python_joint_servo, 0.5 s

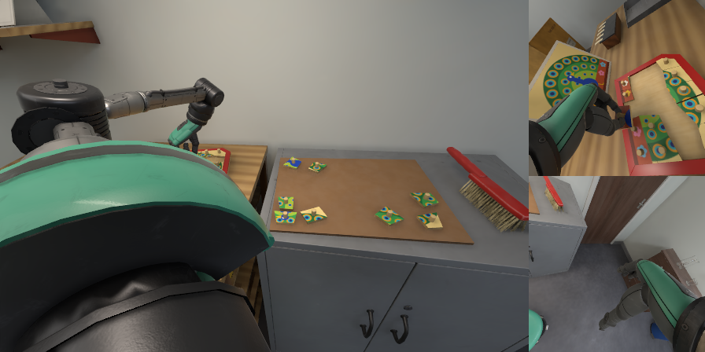R joints 109 96 -60 138 -82 94 -138, 320 -300 1205, 0 0 -100, 100 0 0, 96, tips 15 -12 123, 21 106 124, 4 106 125, -13 107 122, -28 104 102. L joints 68 108 -78 79 74 -105 134, 154 734 990, 1 0 -100, 96 -29 1, 0, tips 15 -36 124, 16 -59 125, 7 -44 67, -10 -42 59, -22 -41 54. Torso joints 290. Base. Head 60 35. Camera 79 77 1359, 36 71 -60, 86 -50 -7
right.servo_j([1.908, 1.681, -1.045, 2.407, -1.437, 1.639, -2.402])
right.gripper.move(0.096)
right.move_thumb(0.015, -0.012, 0.123)
right.move_index(0.021, 0.106, 0.124)
right.move_middle(0.004, 0.106, 0.125)
right.move_ring(-0.013, 0.107, 0.122)
right.move_little(-0.028, 0.104, 0.102)
left.servo_j([1.187, 1.883, -1.356, 1.380, 1.295, -1.825, 2.330])
left.gripper.move(0.000)
left.move_thumb(0.015, -0.036, 0.124)
left.move_index(0.016, -0.059, 0.125)
left.move_middle(0.007, -0.044, 0.067)
left.move_ring(-0.010, -0.042, 0.059)
left.move_little(-0.022, -0.041, 0.054)
torso.move(0.290)
base.move(0.000, 0.000, 0.000)
head.move(1.049, 0.606)

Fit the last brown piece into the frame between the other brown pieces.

right.servo_j([1.908, 1.680, -1.045, 2.408, -1.437, 1.640, -2.402])
left.servo_j([1.168, 1.843, -1.429, 1.230, 1.362, -1.782, 2.381])
left.move_thumb(0.017, -0.043, 0.123)
left.move_index(0.017, -0.053, 0.124)
left.move_little(-0.021, -0.041, 0.054)
head.move(1.048, 0.606)
